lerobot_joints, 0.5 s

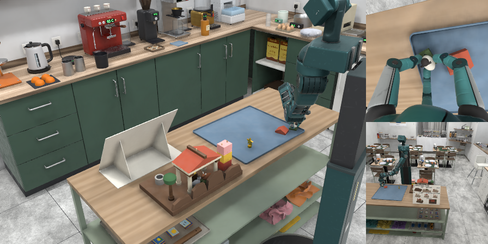R joints 57 34 66 -40 -95 -100, 287 -448 34, 0 -1 -100, 79 61 0, 27, tips 0 -20 152, 20 11 152, -19 11 152. Torso joints 705. Base. Camera -361 1381 1111, 55 -68 -49, -79 -61 -4
{"j1.pos": 56.8, "j2.pos": 33.6, "j3.pos": 66.3, "j4.pos": -40.3, "j5.pos": -94.5, "j6.pos": -99.7, "grip.pos": 18, "thumb_x.pos": 0.0, "thumb_y.pos": -20.0, "thumb_z.pos": 152.1, "index_x.pos": 19.8, "index_y.pos": 11.4, "index_z.pos": 152.2, "middle_x.pos": -19.1, "middle_y.pos": 11.0, "middle_z.pos": 152.2, "t1.pos": 704.6, "forward.pos": 0.0, "left.pos": 0.0, "turn_left.pos": 0.0}

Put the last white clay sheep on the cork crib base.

{"j1.pos": 55.4, "j2.pos": 35.3, "j3.pos": 74.1, "j4.pos": -41.8, "j5.pos": -104.1, "j6.pos": -103.4, "grip.pos": 8, "thumb_x.pos": 0.0, "thumb_y.pos": -12.8, "thumb_z.pos": 149.1, "index_x.pos": 11.2, "index_y.pos": 6.7, "index_z.pos": 148.2, "middle_x.pos": -10.8, "middle_y.pos": 6.4, "middle_z.pos": 148.4, "t1.pos": 704.6, "forward.pos": 0.0, "left.pos": 0.0, "turn_left.pos": 0.0}
